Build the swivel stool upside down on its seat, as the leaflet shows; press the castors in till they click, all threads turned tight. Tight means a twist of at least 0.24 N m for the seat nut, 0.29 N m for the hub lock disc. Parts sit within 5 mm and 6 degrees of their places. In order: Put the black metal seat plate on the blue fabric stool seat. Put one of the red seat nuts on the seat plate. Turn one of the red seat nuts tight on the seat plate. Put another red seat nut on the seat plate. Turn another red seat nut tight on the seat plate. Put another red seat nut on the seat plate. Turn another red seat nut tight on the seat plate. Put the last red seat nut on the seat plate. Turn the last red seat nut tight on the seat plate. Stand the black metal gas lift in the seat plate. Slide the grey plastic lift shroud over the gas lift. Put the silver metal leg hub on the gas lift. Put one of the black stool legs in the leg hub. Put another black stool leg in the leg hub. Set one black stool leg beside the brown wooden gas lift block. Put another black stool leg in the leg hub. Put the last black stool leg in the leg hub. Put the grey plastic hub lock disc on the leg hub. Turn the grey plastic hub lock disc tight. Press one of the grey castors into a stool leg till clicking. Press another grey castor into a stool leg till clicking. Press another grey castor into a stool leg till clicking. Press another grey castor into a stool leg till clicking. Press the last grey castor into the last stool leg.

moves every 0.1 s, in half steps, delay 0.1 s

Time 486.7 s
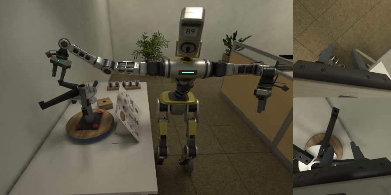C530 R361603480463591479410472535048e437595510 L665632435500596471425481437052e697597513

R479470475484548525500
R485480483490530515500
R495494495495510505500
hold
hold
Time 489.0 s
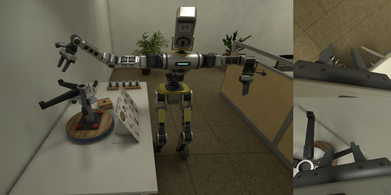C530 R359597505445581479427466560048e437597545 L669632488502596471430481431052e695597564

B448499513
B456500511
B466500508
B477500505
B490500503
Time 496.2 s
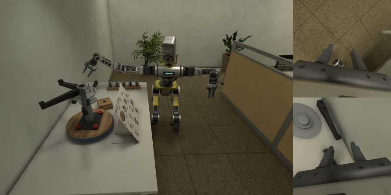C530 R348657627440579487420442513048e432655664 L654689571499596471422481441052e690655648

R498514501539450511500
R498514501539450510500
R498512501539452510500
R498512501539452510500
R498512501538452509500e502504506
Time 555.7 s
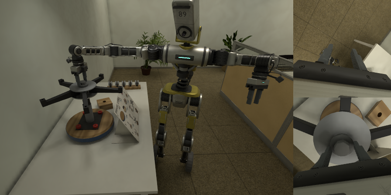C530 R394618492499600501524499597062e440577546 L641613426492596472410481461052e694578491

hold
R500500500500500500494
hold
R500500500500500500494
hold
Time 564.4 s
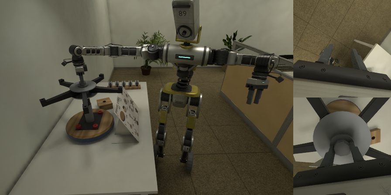C530 R394618492499600500471499596043e440577546 L641613426492596472410481461052e694578491

R500500500498602501500
R500500500498604501500
R499500498498604501500
R499500498498602501500
R499500498499602503500
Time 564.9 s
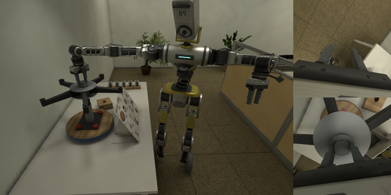C530 R395618492499600501564499577043e440578546 L641613426492596472410481461052e694578491

R498500501499602503500
R498500501498602504500
R498500501498604504500
R497500499498604504500
R497500499499602503500e500492504 Le502500499
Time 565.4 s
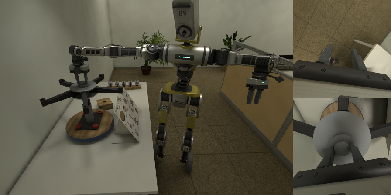C530 R395618492500600501600500490043e440578546 L641613426492596472410481461052e694578491

R497500499500602504500
R498500501500604504500
R498500501501604502500
R498500501501602502500
R500500500501602502500
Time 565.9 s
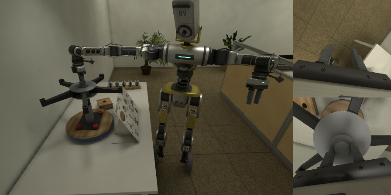C530 R394618492500600500547500412043e440577546 L641613426492596472410481461052e694578491

R501500502501604502500
R500500500501604502500
R500500500501602502500
R500500500500602500500
R500500500500602500500
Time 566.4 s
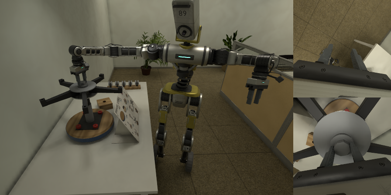C530 R394618492499600500453500412043e440577546 L641613426492596472410481461052e694578491

R500500500498602501500
R500500500498604501500
R500500500498604501500
R500500500499596503500
R500500500499558503500
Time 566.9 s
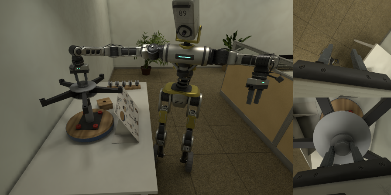C530 R395618492500600501400500490043e440578546 L641613426492596472410481461052e694578491

R497500499499520503500
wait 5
R497500499
hold
hold
R497500499499500503510
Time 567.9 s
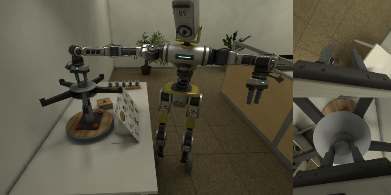C530 R395618492500600500401500516043e440578546 L641613426492596472410481461052e694578491

hold
hold
hold
R500500500500476500500
R500500500502436499500
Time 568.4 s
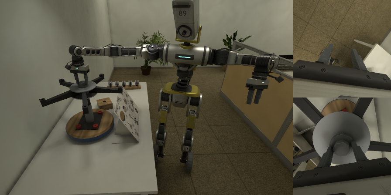C530 R394618492499600500401499514053e440578546 L641613426492596472410481461052e694578491

R500500500502406499500
R500500500500398500500
R500500500500398500500
R500500500502396499500
R500500500502396499500
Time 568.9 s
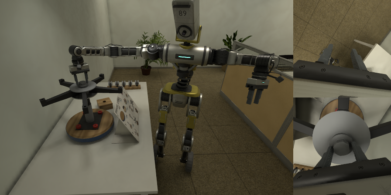C530 R394618492499600500426499432053e440578546 L641613426492596472410481461052e694578491

R500500500502396499500
R501500502502396499500
R500500500500396500500
R500500500500398500500
R500500500502398499500
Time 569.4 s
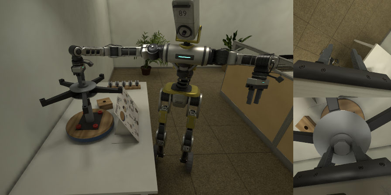C530 R394618492499600500516501401053e440578546 L641613426492596472410481461052e694578491

R500500500502396499500
R500500500502396499500
R500500500500396500500
R500500500500396500500
R500500500502398499500
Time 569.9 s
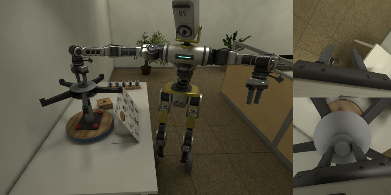C530 R394618492499600501591501458053e440578546 L641613426492596472410481461052e694578491

R500500500502398499500
R500500500502396499500
R500500500500396500500
R500500500500396500500
R500500500502396499500
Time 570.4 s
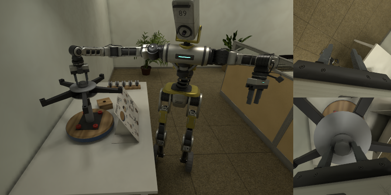C530 R394618492499600501585501552053e440578546 L641613426492596472410481461052e694578491

R500500500502396499500
R500500500500398500500
R500500500500398500500
R500500500502396499500
R500500500502396499500
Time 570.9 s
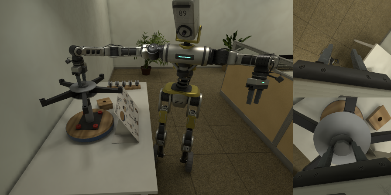C530 R394618492499600501504499600053e440578546 L641613426492596472410481461052e694578491

R500500500500396500500
R500500500500420500500
R500500500500462500500
hold
hold
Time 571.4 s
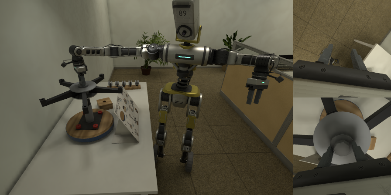C530 R394618492499600500442499581053e440578546 L641613426492596472410481461052e694578491

R498500501500500500494
hold
R500500500500500500494
hold
R500500500500502500494
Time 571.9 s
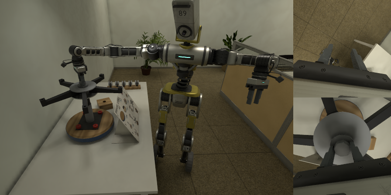C530 R394618492499600500441499581043e440578546 L641613426492596472410481461052e694578491

hold
R500500500500508500494
R500500500500544500500e498496501
R500500500500582500500
R500500500500598500500
